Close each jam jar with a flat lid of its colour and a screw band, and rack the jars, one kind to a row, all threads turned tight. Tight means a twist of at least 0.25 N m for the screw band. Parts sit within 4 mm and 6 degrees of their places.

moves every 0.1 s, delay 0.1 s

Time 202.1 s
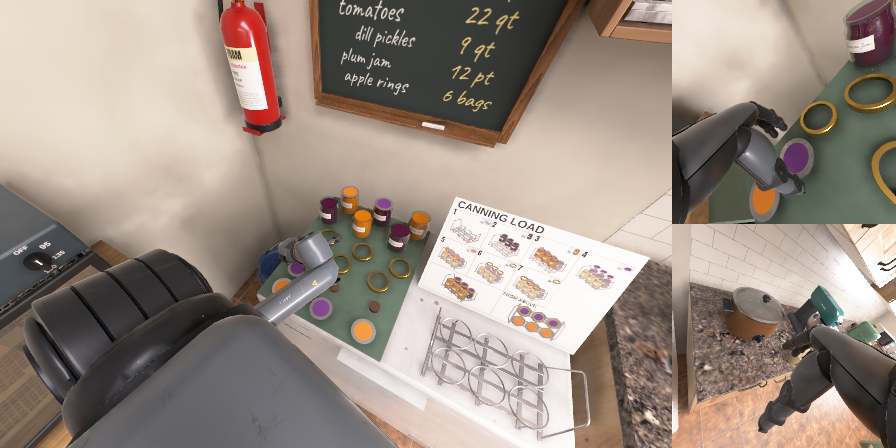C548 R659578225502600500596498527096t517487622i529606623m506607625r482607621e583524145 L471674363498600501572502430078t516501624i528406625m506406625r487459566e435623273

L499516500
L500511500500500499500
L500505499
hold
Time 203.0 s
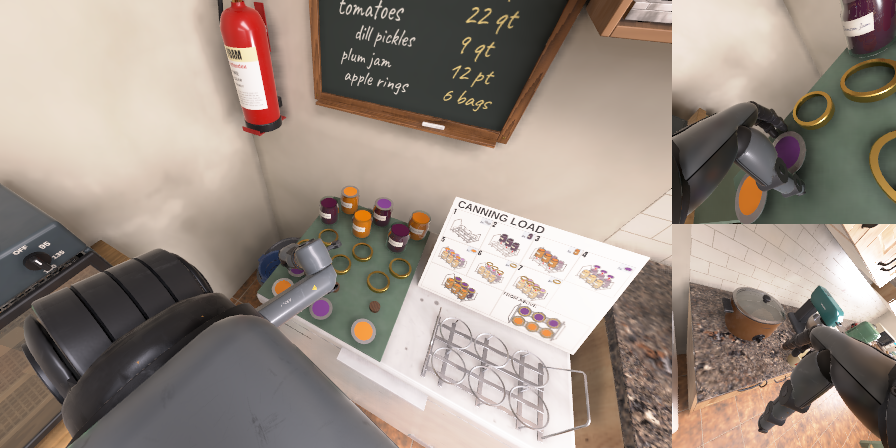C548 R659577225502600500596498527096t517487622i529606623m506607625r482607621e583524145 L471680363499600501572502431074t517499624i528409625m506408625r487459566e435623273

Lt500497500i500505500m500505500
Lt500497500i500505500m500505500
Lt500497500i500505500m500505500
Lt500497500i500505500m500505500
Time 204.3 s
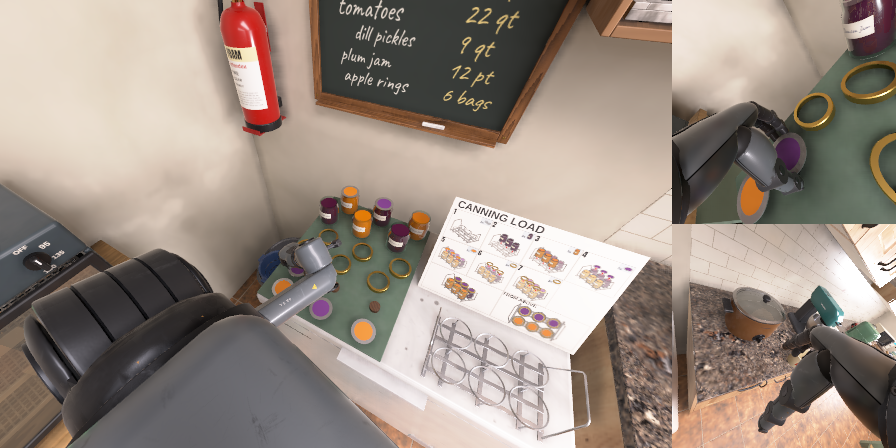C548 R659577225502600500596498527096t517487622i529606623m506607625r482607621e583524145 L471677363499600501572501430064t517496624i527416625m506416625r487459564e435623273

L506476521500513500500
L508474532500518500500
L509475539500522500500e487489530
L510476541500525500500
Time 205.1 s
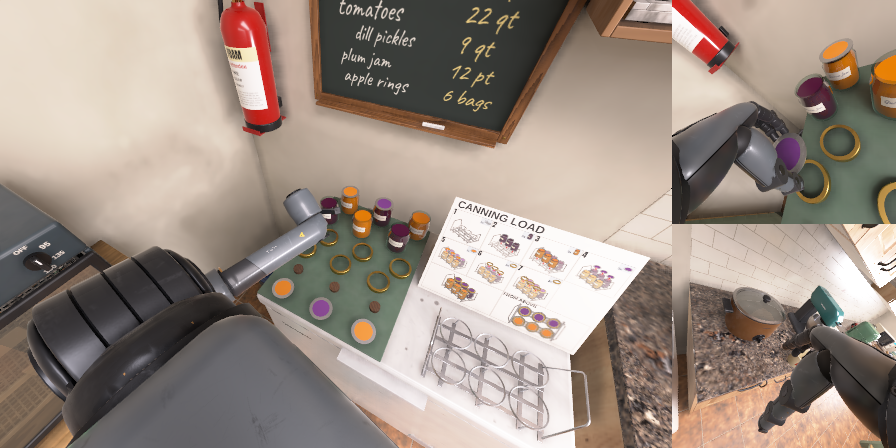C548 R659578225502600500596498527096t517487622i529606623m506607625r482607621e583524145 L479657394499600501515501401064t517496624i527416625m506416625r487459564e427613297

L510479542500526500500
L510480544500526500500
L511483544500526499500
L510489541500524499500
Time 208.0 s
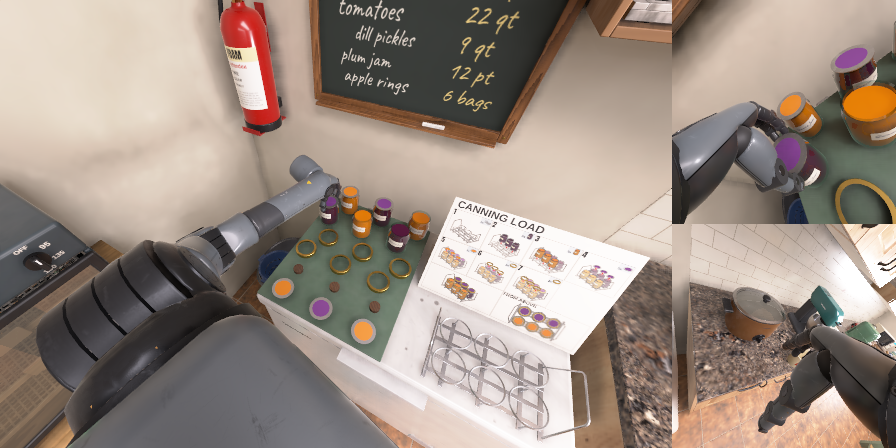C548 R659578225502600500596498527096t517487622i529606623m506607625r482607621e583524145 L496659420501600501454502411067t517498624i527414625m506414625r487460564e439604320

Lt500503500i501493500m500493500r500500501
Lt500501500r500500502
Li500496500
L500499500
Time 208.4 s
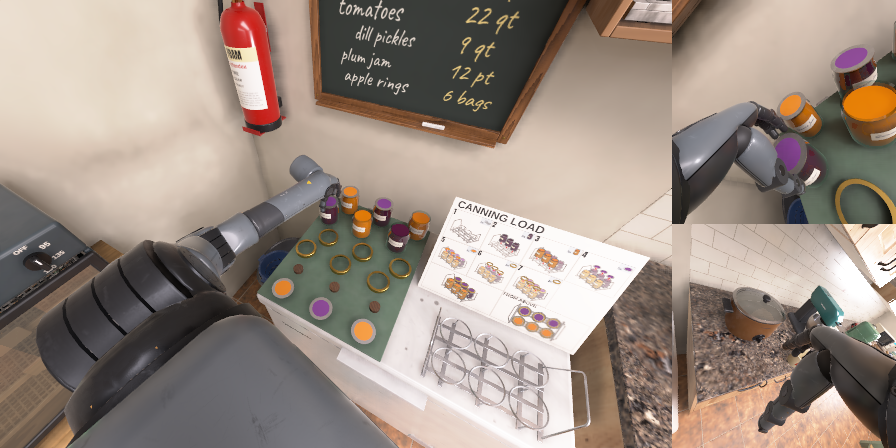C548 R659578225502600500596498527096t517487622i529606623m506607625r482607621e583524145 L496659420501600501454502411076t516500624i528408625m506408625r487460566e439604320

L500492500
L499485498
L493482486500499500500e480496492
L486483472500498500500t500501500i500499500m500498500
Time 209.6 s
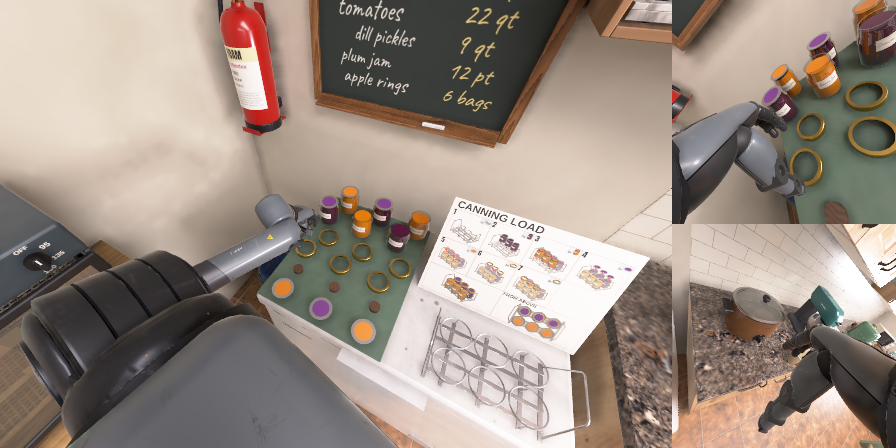C548 R659578225502600500596498527096t517487622i529606623m506607625r482607621e583524145 L476661376501600503467503406078t516501624i528406625m506406625r487459566e411606281

L476517449499495500500
L477516450499495500500
L479516454500496500500
L481515459500497500500
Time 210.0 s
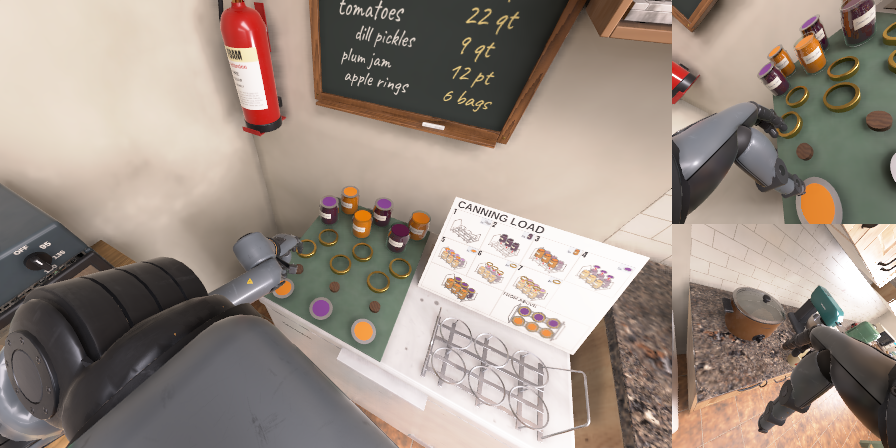C548 R659578225502600500596498527096t517487622i529606623m506607625r482607621e583524145 L466668355501600503473503404078t516501624i528406625m506406625r487459566e409603257

L486511469499498500500
L491507481499498500500
L496503492
L499501498
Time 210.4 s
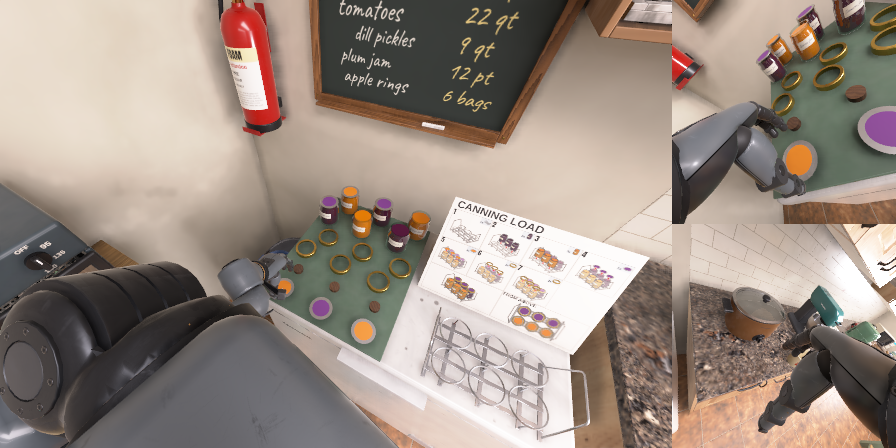C548 R659578225502600500596498527096t517487622i529606623m506607625r482607621e583524145 L461672345501600502476503403078t516501624i528406625m506406625r487459566e409600247

hold
hold
L500505500
L501510500
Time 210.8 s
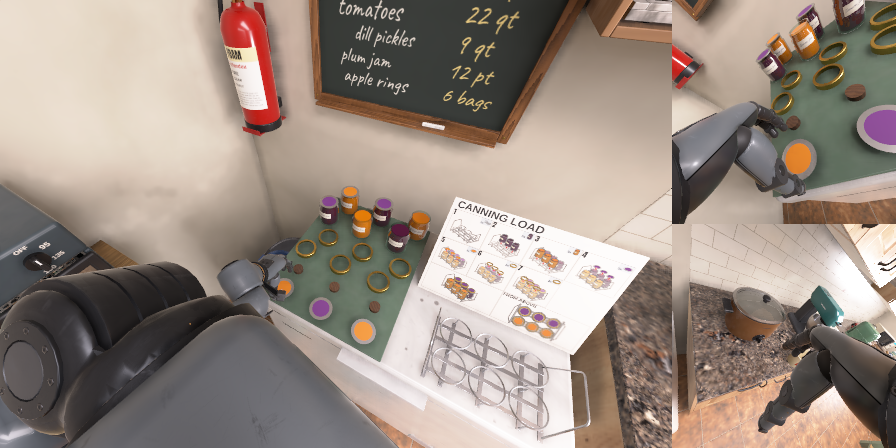C548 R659578225502600500596498527096t517487622i529606623m506607625r482607621e583524145 L461672345501600502476502403078t516501624i528406625m506406625r487459566e410601247

L501514500
L501516500
L501514499
L501510499e502503503
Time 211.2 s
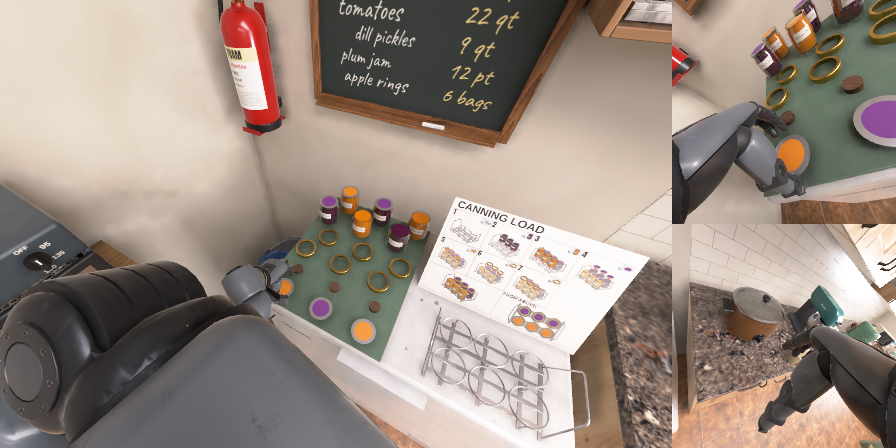C548 R659578225502600500596498527096t517487622i529606623m506607625r482607621e583524145 L462679345501600502476502403078t516501624i528406625m506406625r487459566e412603246

L500505500
hold
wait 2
Lt500495500i500505500m500505500
hold
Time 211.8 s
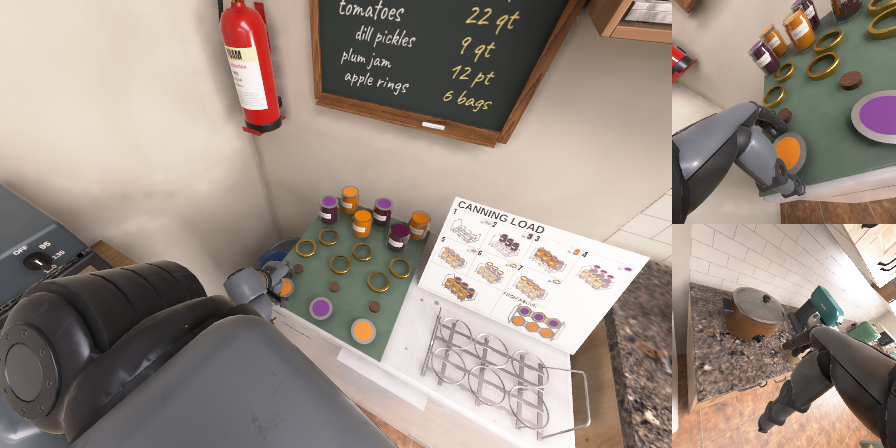C548 R659578225502600500596498527096t517487622i529606623m506607625r482607621e583524145 L462680345501600502476502403078t516501624i528407625m506406625r487459566e412603247

Li500505500
Lt500496500i500505500m500505500
Lt500496500i500505500m500505500
Lt500496500i500505500m500505500
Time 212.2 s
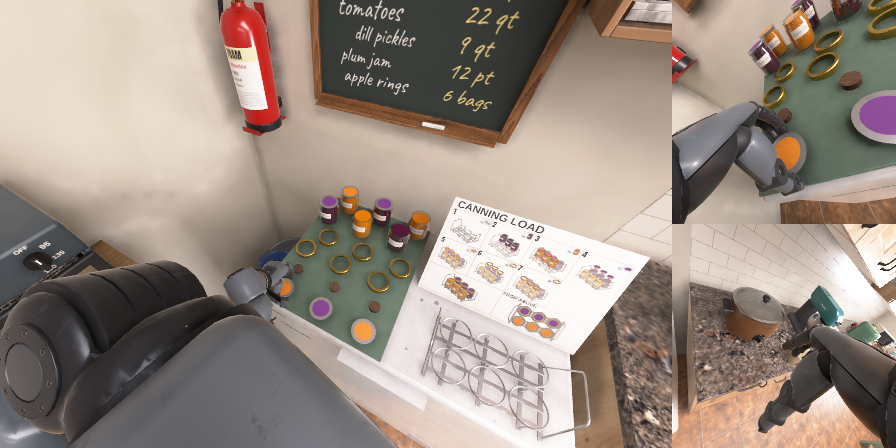C548 R659578225502600500596498527096t517487622i529606623m506607625r482607621e583524145 L462680345501600502476502403066t516495624i527413625m506412625r487459566e412603247

Lt500501500i500499500m500505500
Lt500498500i500501500m500501499
Lr500500499
hold
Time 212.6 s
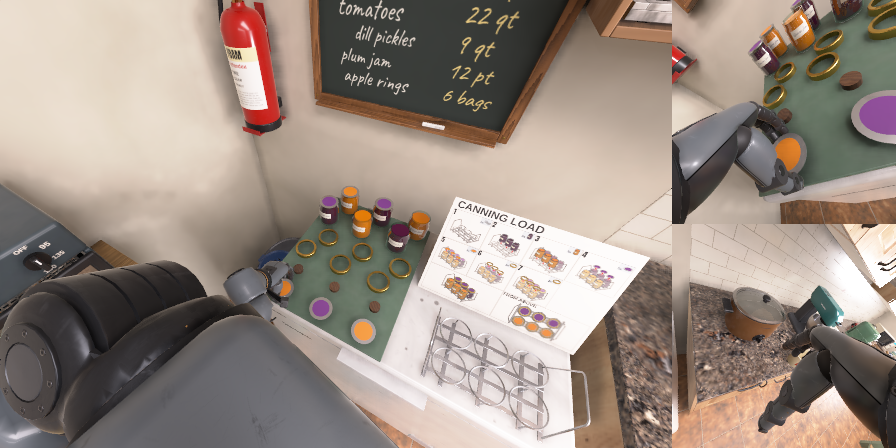C548 R659578225502600500596498527096t517487622i529606623m506607625r482607621e583524145 L462680345501600502476502403064t516495624i527414625m506415625r487459566e412603247

Lr500500498
hold
hold
L500493500
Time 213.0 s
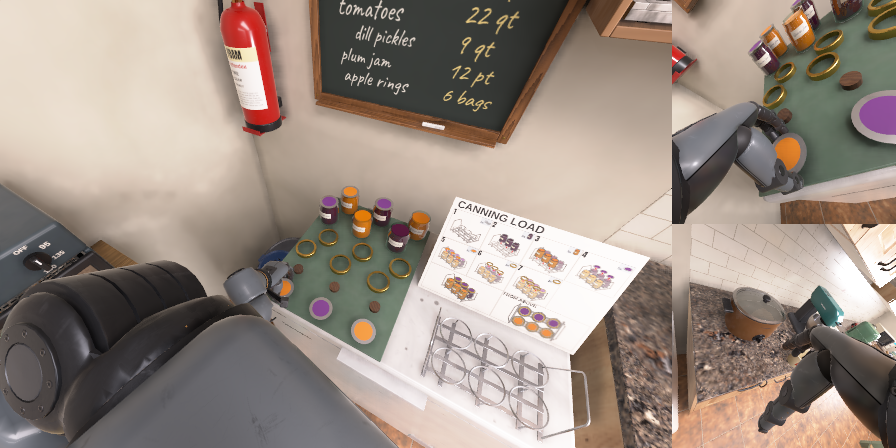C548 R659578225502600500596498527096t517487622i529606623m506607625r482607621e583524145 L462680345501600502476502403064t516495624i527415625m506414624r487459564e412603247

L502486502
L509482511499501501500
L518480522
L526480530500502500500
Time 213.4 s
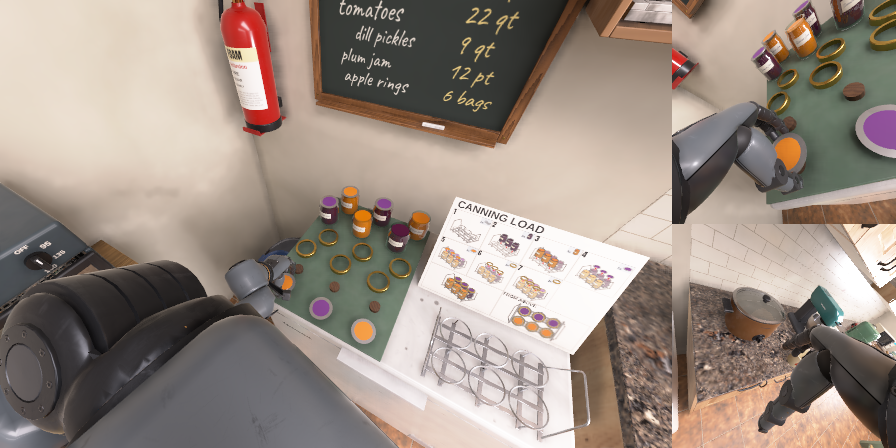C548 R659578225502600501596498527096t517487622i529606623m506607625r482607621e583524146 L466672350500600502475501403064t516495624i527415625m506414624r487459564e411604253

L530482534500502500500
L532484536500502500500
L531485536500503500500
L531485535500503500500
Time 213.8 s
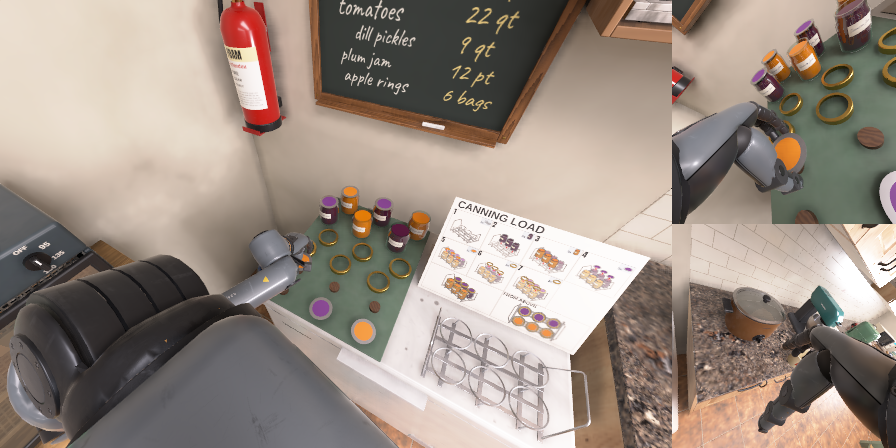C548 R659578225502600500596498527096t517487622i529606623m506607625r482607621e583524145 L479665365500600501472501404064t516495624i527415625m506414624r487459564e415611271

L531486535500502500500e518508544
L532486536500502500500e520506544
L532487536500503500500
L532487536500503500500
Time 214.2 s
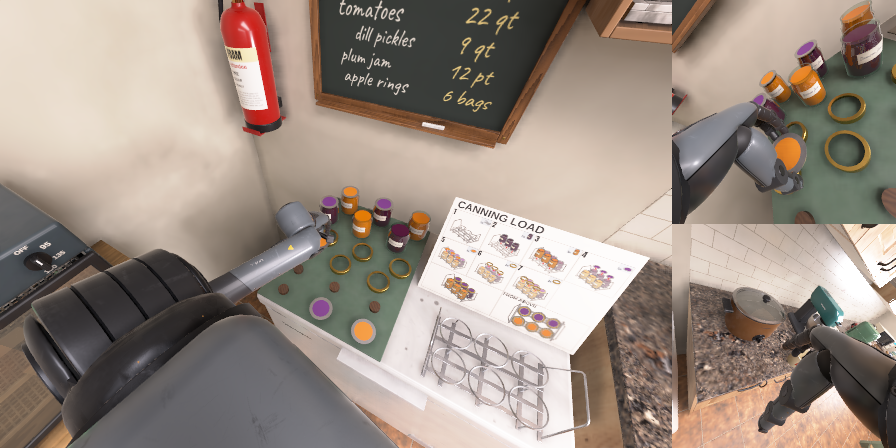C548 R659578225502600500596498527096t517487622i529606623m506607625r482607621e583524145 L493659380500600501468501405064t516495624i527415625m506414624r487459564e424614290

L532486535501502500500
L532486535501502500500
L531486535500503500500
L530487534
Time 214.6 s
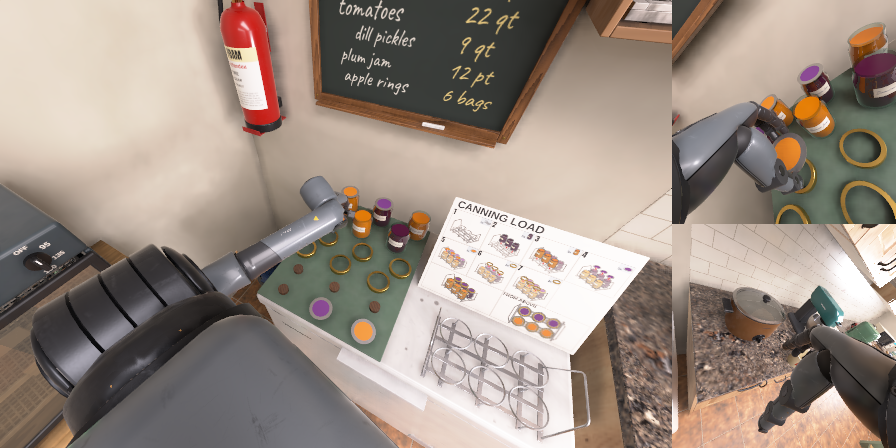C548 R659578225502600500596498527096t517487622i529606623m506607625r482607621e583524145 L507654396500600500464500407064t516495624i527415625m506414624r487459564e437613307

L527488531501502499500
L521491523501502499500
L513494514
L506497506
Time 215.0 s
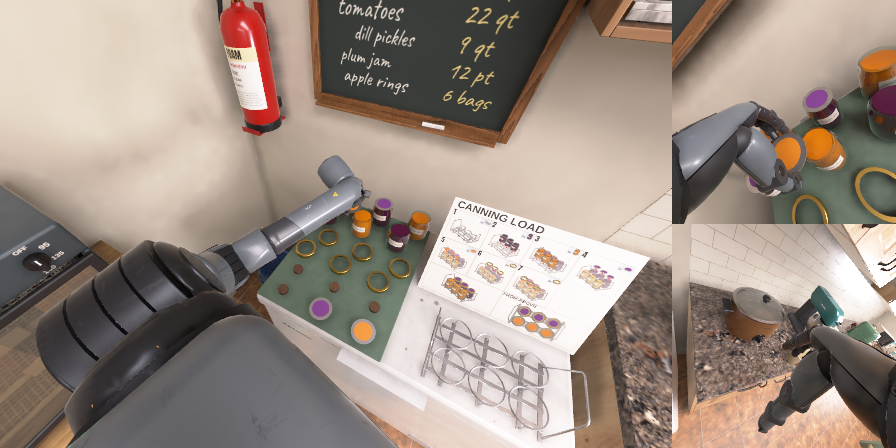C548 R659578225502600500596498527096t517487622i529606623m506607625r482607621e582524145 L516650407500600501462501407064t516495624i527415625m506414624r487459564e447610316

hold
hold
hold
L505503498
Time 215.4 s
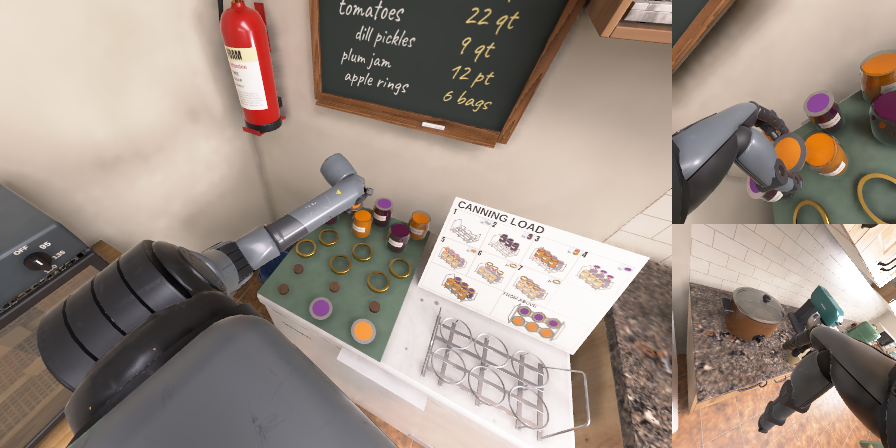C548 R659578225502600500596498527096t517487622i529606623m506607625r482607621e583524145 L517649407501600501462501407064t516495624i527415625m506414624r487459564e447610317

L511507496
L517511493501501500500
L520513491
L515514493
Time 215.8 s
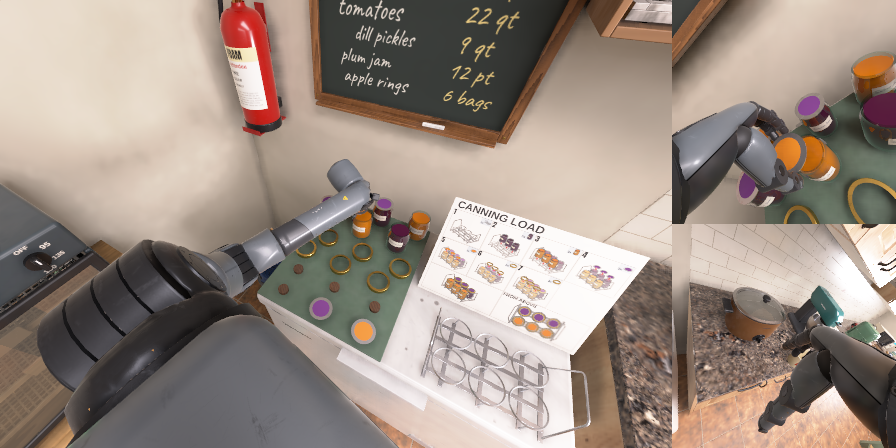C548 R659578225502600500596498527096t517487622i529606623m506607625r482607621e583524145 L523654404500600502462502408064t516495624i527415625m506414624r487459564e451612316

L509513496
L503511498
L501508499
L500505500
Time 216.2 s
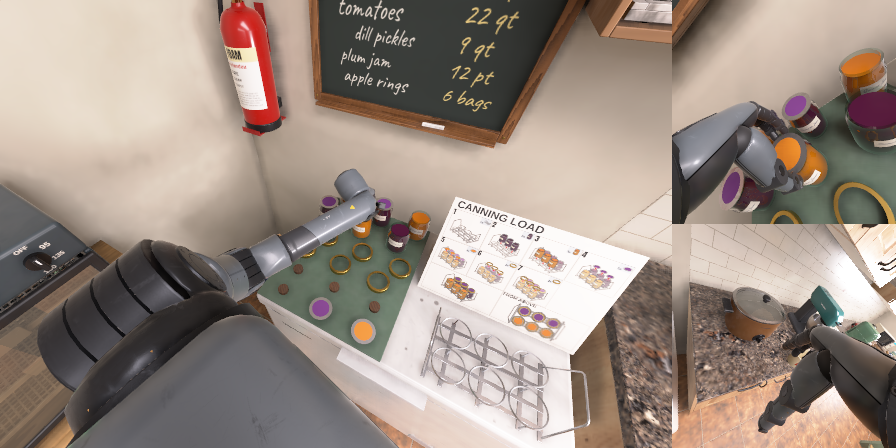C548 R659578225502600500596498527096t517487622i529606623m506607625r482607621e583524145 L526658403500600502462502408064t516495624i527415625m506414624r487459564e453613315

hold
hold
hold
Lt500499500
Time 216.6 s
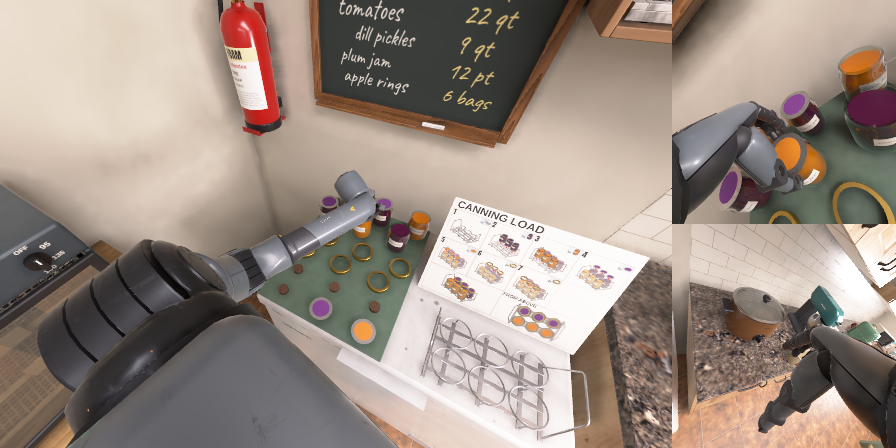C548 R659578225502600500596498527096t517487622i529606623m506607625r482607621e583524145 L526659403500600502462502408064t516495624i527415625m506414624r487459564e453613315

L499500500500499500500t499500500i500501500m500501500
Lt500501500i500499500m500499500
L500500500500500500500t500502500i500498500m500498500
Lt500503500i500497500m500497500
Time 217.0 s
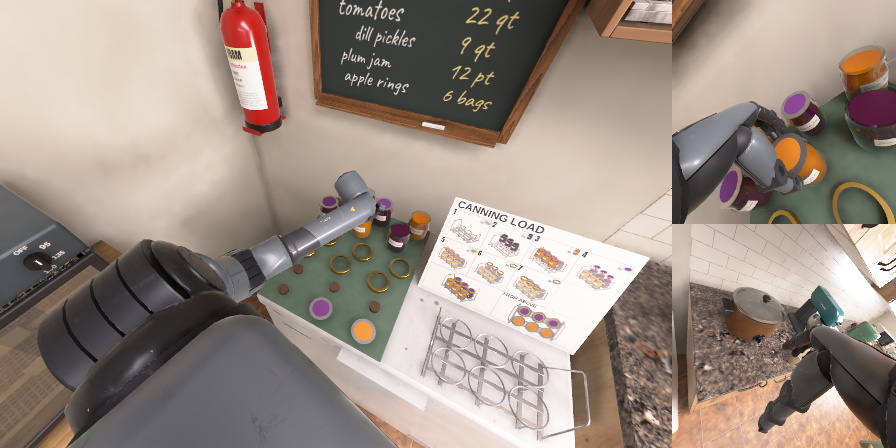C548 R659578225502600500596498527096t517487622i529606623m506607625r482607621e583524145 L525659403500600502462502407066t516496623i527414625m506413624r487459564e453613314

Lt500503500i500496500m500496500
Li500495500m500495500r500500501
Lr500500502
L500498500t501501500
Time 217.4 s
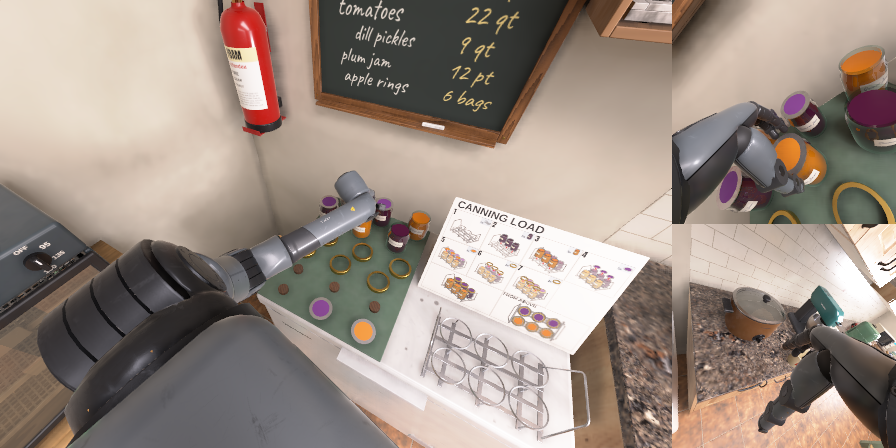C548 R659578225502600500596498527096t517487622i529606623m506607625r482607621e583524145 L526659403500600502462502407073t516498624i528409625m506408624r487460565e453613315

L500492500
L498485498r500500501
L493482486500502500500e482499496
L487484472500503500500t500502500i500498500m500498500
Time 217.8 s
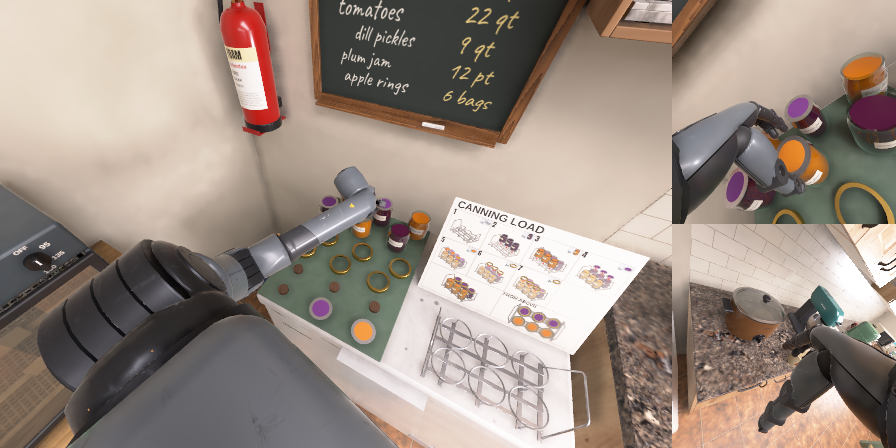C548 R659578225502600500596498527096t517487622i529606623m506607625r482607621e582524145 L524654401501600502461502408075t517499624i528408625m506408624r487460567e450613314

L481493459500503500500
L477503451500504499500t500501500
L475511449500505499500
L476514449499505500500
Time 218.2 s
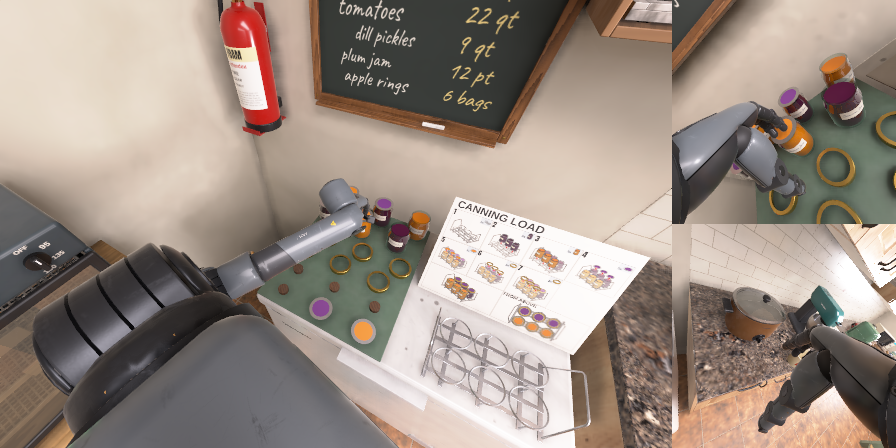C548 R659578225502600500596498527096t517487622i529606623m506607625r482607621e583524145 L515654382502600503456504410078t517501623i528406625m506406624r487460567e435616300

L477516449499504500500
L477518450499504500500
L477518450499504500500
L477517450500504500500
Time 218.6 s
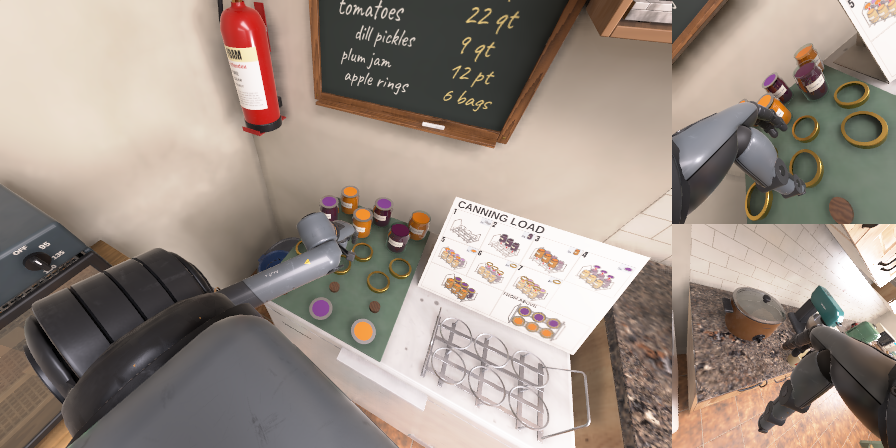C548 R659578225502600500596498527096t517487622i529606623m506607625r482607621e583524145 L505661360502600502450503413078t517501623i528406625m506406624r487460567e421614281

L476517449500505500500e472483458
L477517450499505500500
L479516454499504500500
L482515460499503500500
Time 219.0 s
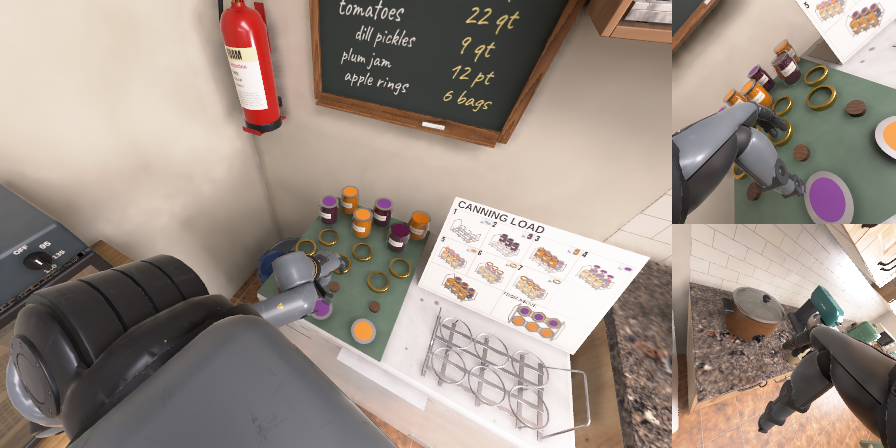C548 R659577225502600500596498527096t517487622i529606623m506607625r482607621e583524145 L496668338502600503444503417078t517501623i528406625m506406624r487460567e411606263

L486511470500503500500
L491507481
L496504491
hold
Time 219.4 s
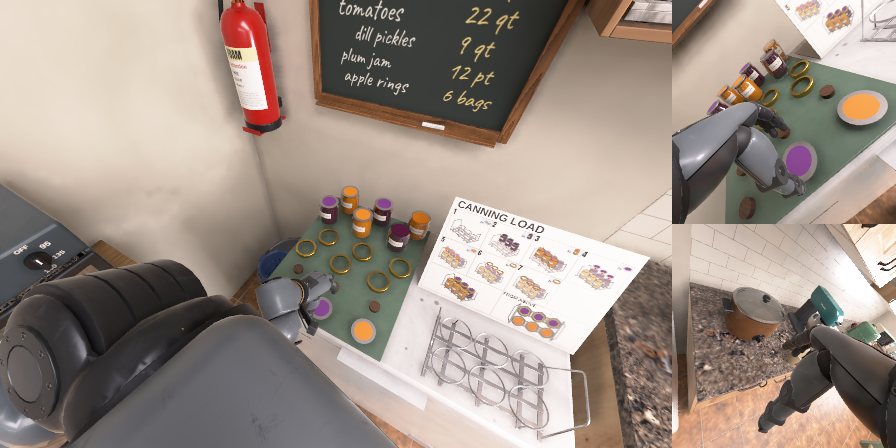C548 R659577225502600500596498527096t517487622i529606623m506607625r482607621e583524145 L492671329502600503442504418078t517501623i528406625m506406624r487460567e408602254

hold
hold
L500504500
L500509500499500501500
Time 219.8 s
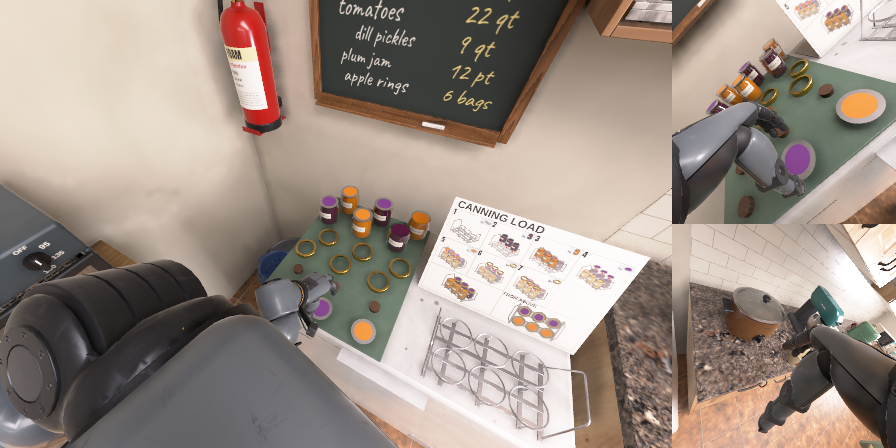C548 R659577225502600500596498527096t517487622i529606623m506607625r482607621e583524145 L492672329502600502442503418078t517501623i528406625m506406624r487460567e409602254

L500514500
L500517500
L500514500
L500510500499500500500
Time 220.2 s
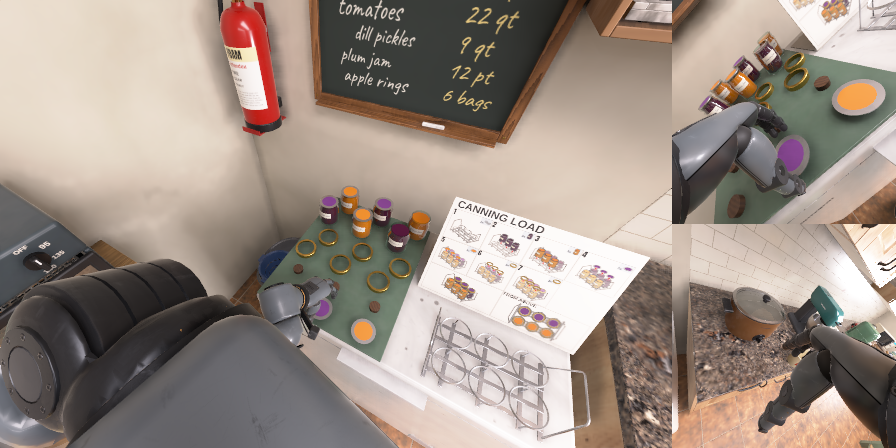C548 R659577225502600500596498527096t517487622i529606623m506607625r482607621e583524145 L491679329501600502442502418078t517501623i528406625m506406624r487460567e411605254

hold
hold
hold
Lt500495500i500505500m500506500
L500501500
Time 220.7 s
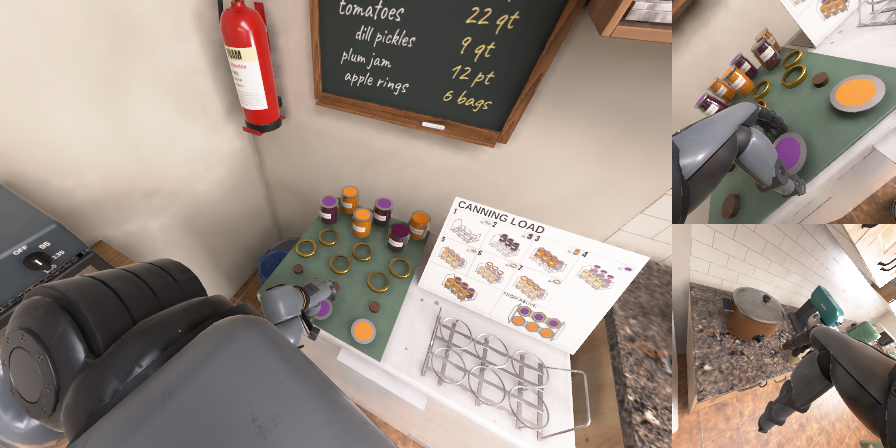C548 R659577225502600500596498527096t517487622i529606623m506607625r482607621e583524145 L492680329501600501442501418076t517500624i528407625m506407624r487460567e411605254

Lt500495500i500505500
Lt500495500i500505500m500505500
Lt500495500i500505500m500505500
Lt500495500i500505500m500505500
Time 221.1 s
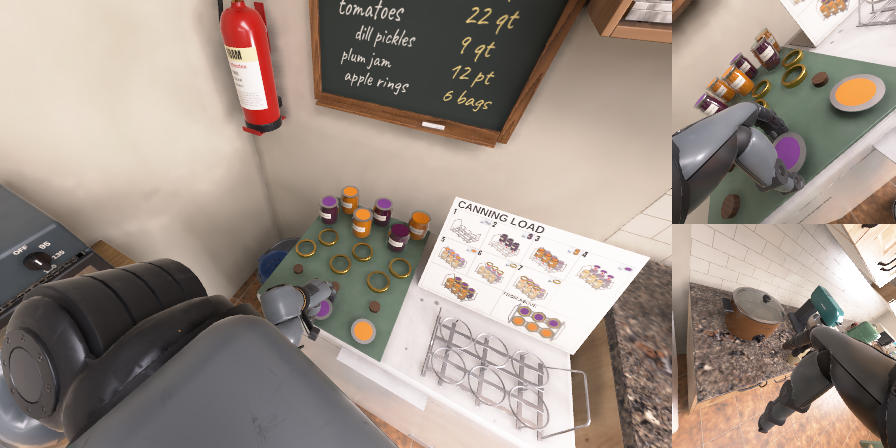C548 R659577225502600500596498527096t517487622i529606623m506607625r482607621e583524145 L492680329501600501442501418064t517494623i527414625m506414624r487460567e411605254

Lt500499500i500501500m500500501
Lt500498500r500500499
Lr500500498
Lm500501499
hold
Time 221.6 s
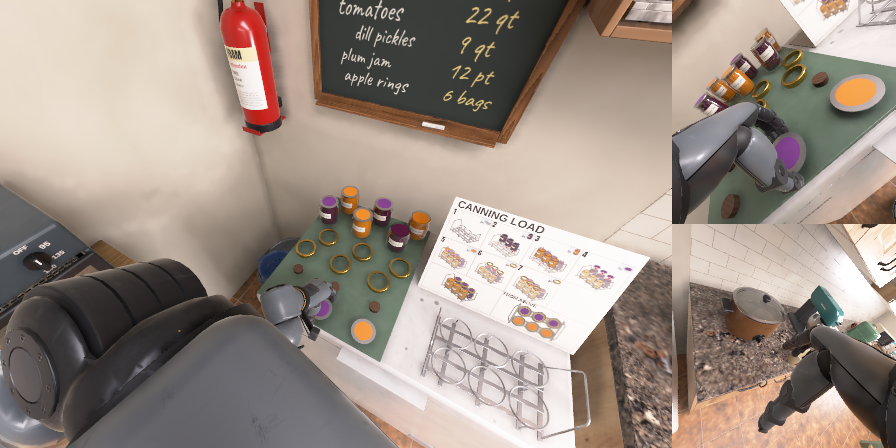C548 R659577225502600500596498527096t517487622i529606623m506607625r482607621e583524145 L492680329501600501442501418064t517494623i527414625m506413625r487459565e411605254

hold
L500492500
L502484503
L511480513501502500500
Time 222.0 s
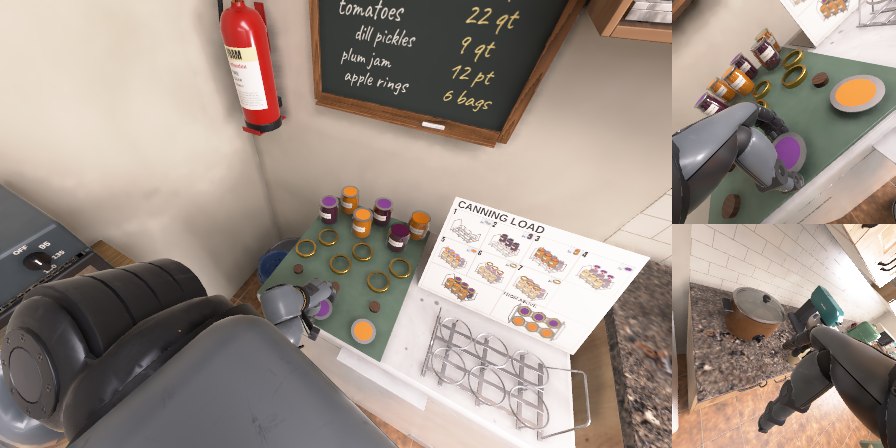C548 R659577225502600500596498527096t517487622i529606623m506607625r482607621e583524145 L492678329501600501442501418064t517494623i527414625m506414624r487460565e410604255

L521478524501504500500
L528478532500504501500
L531481536500504500500e512512551
L532482538500505500500e516510552
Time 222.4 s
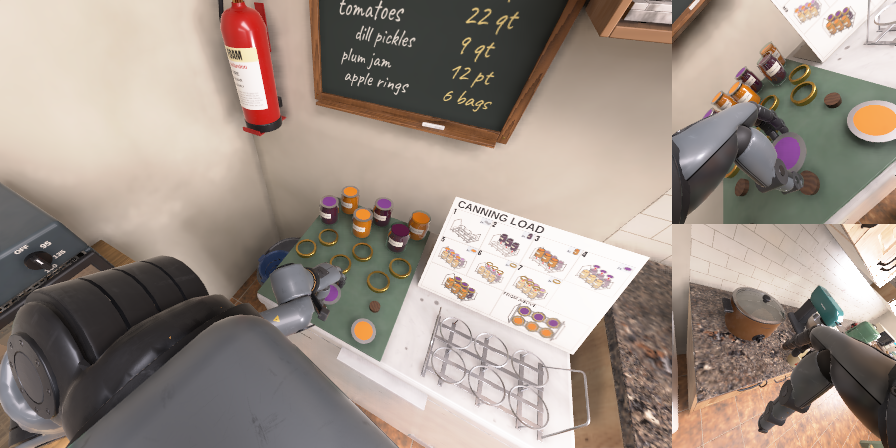C548 R659577225502600500596498527096t517487622i529606623m506607625r482607621e583524145 L501668340501600501438502421064t517494623i527414625m506414624r487460565e413609273

L532483538500506500500
L533483537500505500500
L533484537500505500500
L534484537500505500500
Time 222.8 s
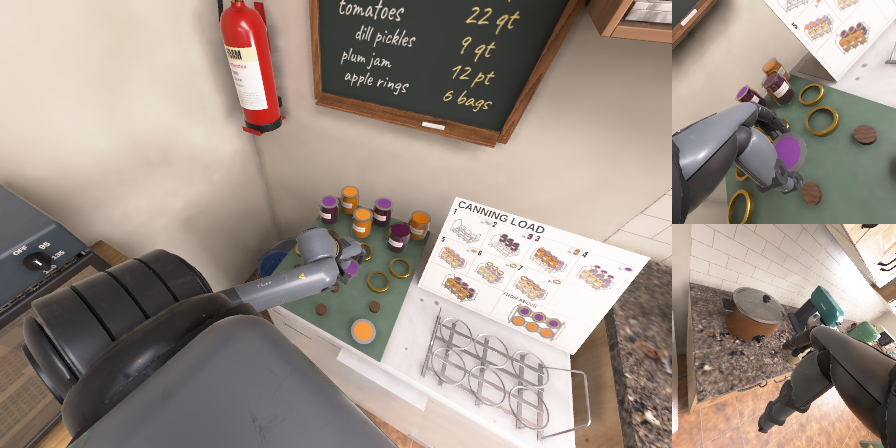C548 R659577225502600500596498527096t517487622i529606623m506607625r482607621e583524145 L516661356501600501432501427064t517494623i527414625m506414624r487460565e423612293

L533484537501505500500
L533484538501505499500
L533485538500505499500
L533485538500505500500
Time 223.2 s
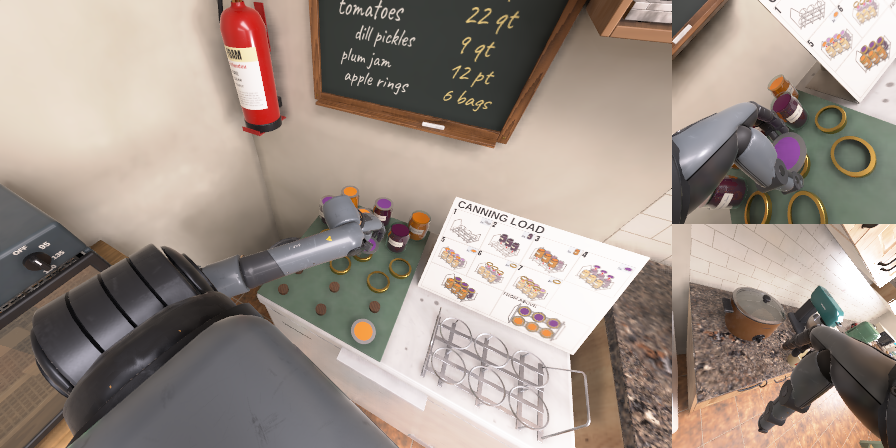C548 R659578225502600500596498527096t517487622i529606623m506607625r482607621e583524145 L530654373501600501427501432064t517494623i527414625m506414624r487460565e437611310

L533486537501505500500
L532487536501505499500
L529490534501505499500
L522496525500504500500
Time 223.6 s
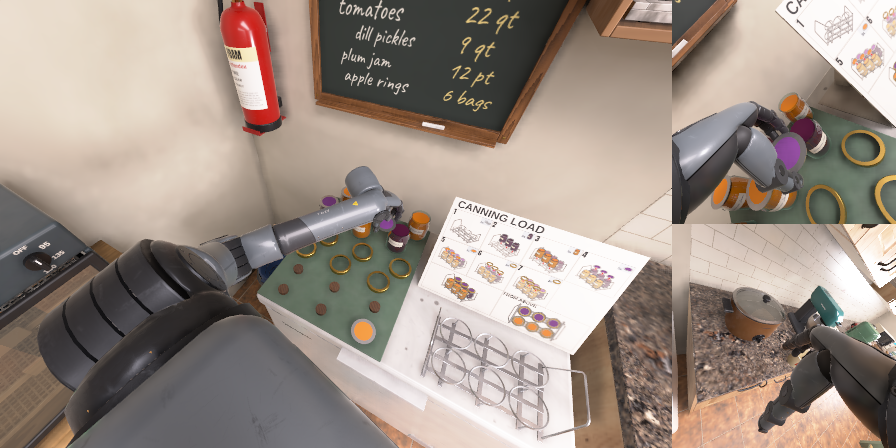C548 R659578225502600500596498527096t517487622i529606623m506607625r482607621e583524145 L544649389501600501421501438064t517494623i527414625m506414624r487460565e453606323

L513502515500502500500
L505503506
L501501501
L500500499501500499500
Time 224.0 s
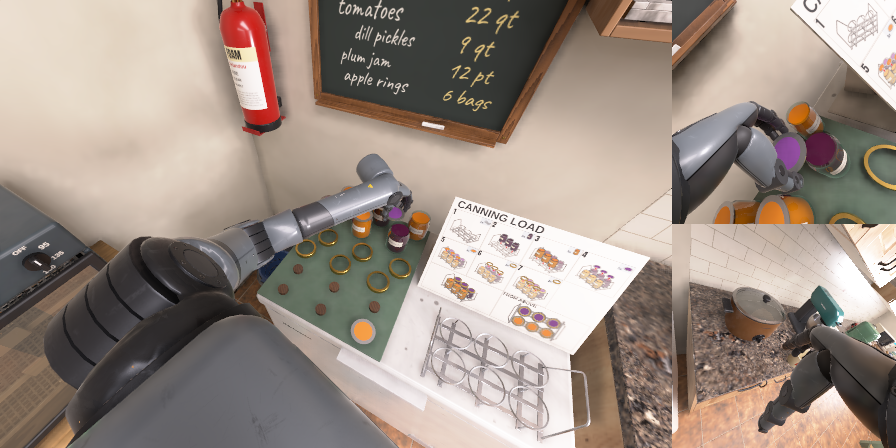C548 R659578225502600500596498527096t517487622i529606623m506607625r482607621e582524145 L549649395501600501420501440064t517494623i527414625m506414624r487460565e458604326

hold
L500500500
L500501500
L503504496
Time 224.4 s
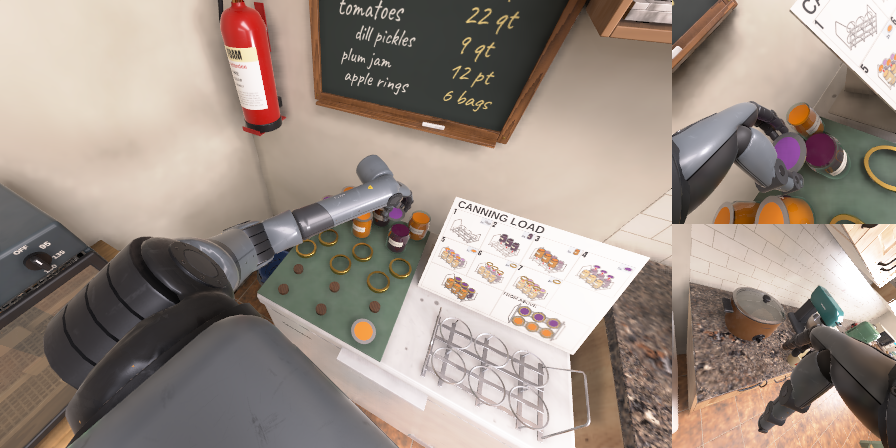C548 R659578225502600500596498527096t517487622i529606623m506607625r482607621e583524145 L549649395502600501420502440064t517494623i527414625m506414624r487460565e458605325

L507508491
L511512485
L512515483
L510515486
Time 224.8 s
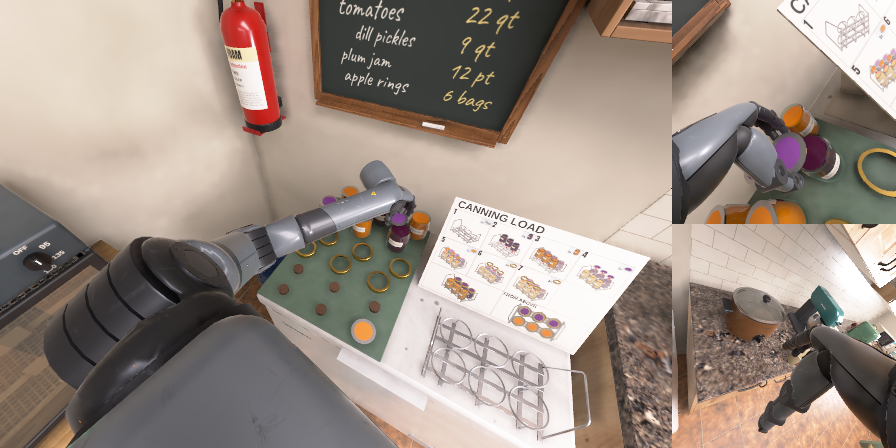C548 R659577225502600500596498527096t517487622i529606623m506607625r482607621e583524145 L553653390501600501420502440064t517494623i527414625m506414624r487460565e460607323

L506514492
L502512497
L500509499
hold
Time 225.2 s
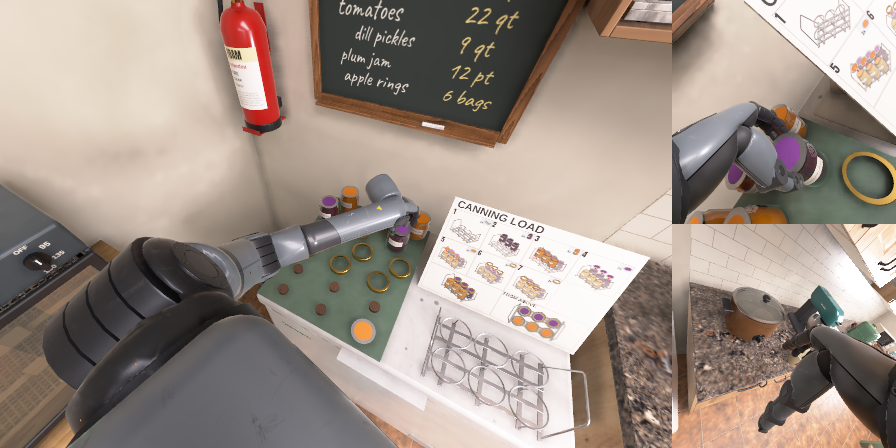C548 R659578225502600500596498527096t517487622i529606623m506607625r482607621e583524145 L555659387501600501420502440064t517494623i527414625m506414624r487460565e461609321

L500501500
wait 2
Lr500500499
Lt500499500r500500499
Lt500501500i500499500m500499500r500500501
Lt500502500i500498500m500498500r500500501
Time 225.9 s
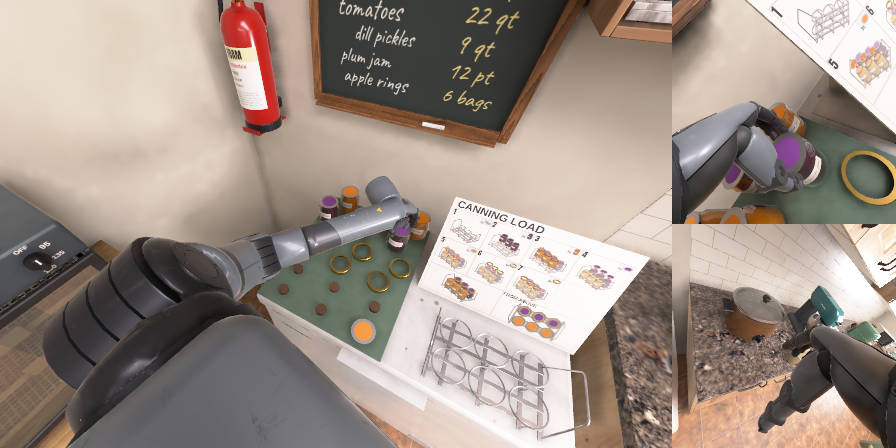C548 R659578225502600500596498527096t517487622i529606623m506607625r482607621e583524145 L555659387502600501420502440064t517494623i527414625m506414624r487460564e461609321

Lt500502500i500497500m500497500
Lt500503500i500497500m500497500
Lt500504500i500495500m500496500
Lr500500501
Li500498500
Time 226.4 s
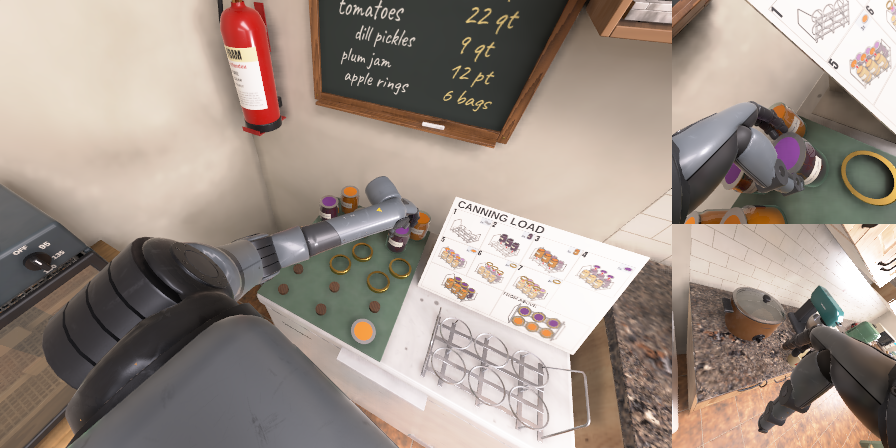C548 R659578225502600500596498527096t517487622i529606623m506607625r482607621e583524145 L555659387502600501420502440073t517498623i528409625m506409624r487460565e461609321

L500493500r500500501
L499486498r500500501
L494482487500501500500
L487482474500503500500t500501500i500498500m500498500
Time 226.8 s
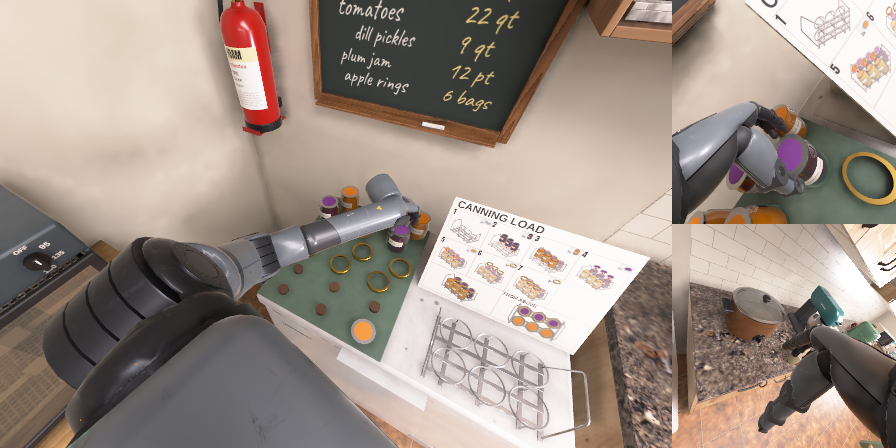C548 R659578225502600500596498527096t517487622i529606623m506607625r482607621e583524145 L555655386502600502420502441075t517499623i528408625m506408624r487460566e458609321

L481491461500504500500
L477502452499505500500
L476510449499506500500e462506478
L477514449500506500500e463504476
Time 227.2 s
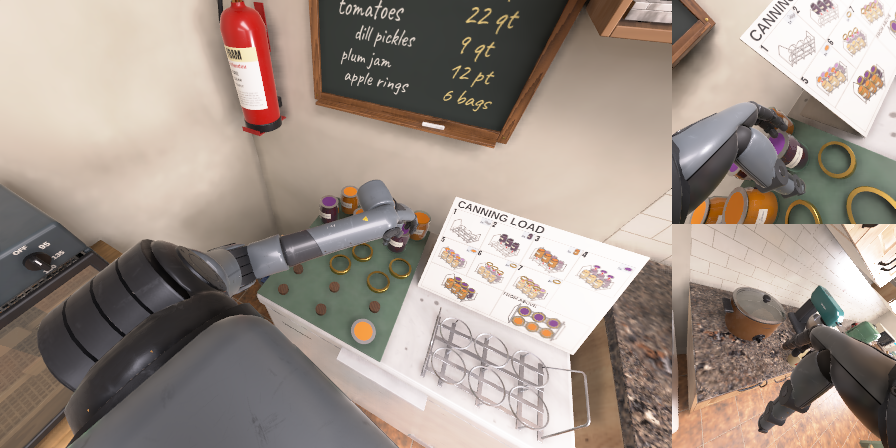C548 R659578225502600500596498527096t517487622i529606623m506607625r482607621e583524145 L547653369502600502416502446077t516500623i528406625m506406624r487460567e444612313

L477516449499506500500e466503472
L477516450499506500500e468502471
L477517450499505500500e470500470
L477517449499505500500
